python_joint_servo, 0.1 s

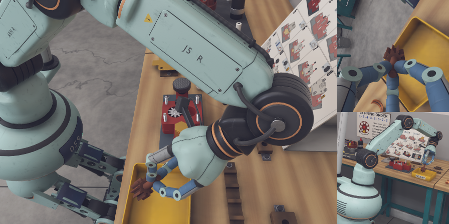R joints 21 36 70 -15 103 -27, 379 -229 934, -68 -7 -73, 72 9 -69, 5, tips 0 -11 146, 9 6 146, -9 5 146. Torso joints 162. Base. Camera 467 -460 1359, -16 67 -72, 98 17 -7
arm.servo_j([0.361, 0.635, 1.216, -0.267, 1.791, -0.463])
arm.gripper.move(0.005)
arm.move_thumb(0.000, -0.011, 0.146)
arm.move_index(0.009, 0.006, 0.146)
arm.move_middle(-0.009, 0.005, 0.146)
torso.move(0.162)
base.move(0.000, 0.000, 0.000)

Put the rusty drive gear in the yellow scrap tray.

arm.servo_j([0.355, 0.651, 1.230, -0.274, 1.764, -0.453])
arm.gripper.move(0.013)
arm.move_thumb(0.000, 0.009, 0.134)
arm.move_index(-0.015, -0.009, 0.127)
arm.move_middle(0.015, -0.009, 0.127)
